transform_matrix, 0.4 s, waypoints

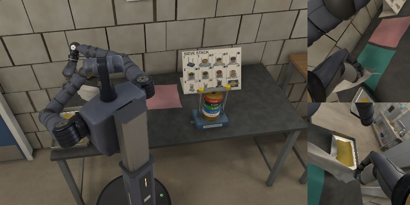R 587 -64 221, -1 2 -100, -41 91 2, 0, tips 16 31 123, 18 45 124, 6 43 124, -10 43 56, -22 42 51. L 414 -169 220, 1 -2 -100, -41 91 -2, 0, tips 15 -29 124, 19 -45 124, 6 -41 122, -10 -43 56, -22 -42 51. Base. Camera -784 448 1324, 55 -47 -69, -67 -74 -3
right matrix: -0.911 -0.413 -0.010 0.587 -0.413 0.911 0.020 -0.064 0.001 0.022 -1.000 0.221; gripper: 0.000; thumb: 0.016 0.031 0.123; index: 0.018 0.045 0.124; middle: 0.006 0.043 0.124; ring: -0.010 0.043 0.056; little: -0.022 0.042 0.051
left matrix: -0.910 -0.414 0.007 0.414 -0.414 0.910 -0.022 -0.169 0.003 -0.022 -1.000 0.220; gripper: 0.000; thumb: 0.015 -0.029 0.124; index: 0.019 -0.045 0.124; middle: 0.006 -0.041 0.122; ring: -0.010 -0.043 0.056; little: -0.022 -0.042 0.051
base: 0.000 0.000 0.000

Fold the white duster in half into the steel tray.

right matrix: -0.911 -0.413 -0.010 0.587 -0.413 0.910 0.020 -0.063 0.001 0.022 -1.000 0.221; thumb: 0.017 0.050 0.117; index: 0.020 0.037 0.120; middle: 0.005 0.037 0.119
left thumb: 0.017 -0.049 0.117; index: 0.020 -0.036 0.120; middle: 0.005 -0.036 0.119; ring: -0.011 -0.043 0.056; little: -0.021 -0.041 0.051
base: 0.000 0.000 0.001
